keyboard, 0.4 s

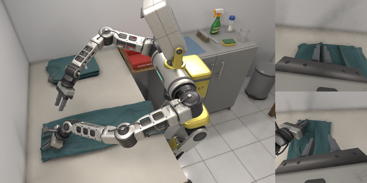R -420 833 790, -42 80 -42, -61 10 79, 45. L -471 942 614, -75 66 -10, -14 0 99, 9. Base. Camera 1748, -1 68 73, 100 1 0

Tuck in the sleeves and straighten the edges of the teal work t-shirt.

R> d6 r7 s1 i1 e1 l1 z10 L> r10 w2 z12
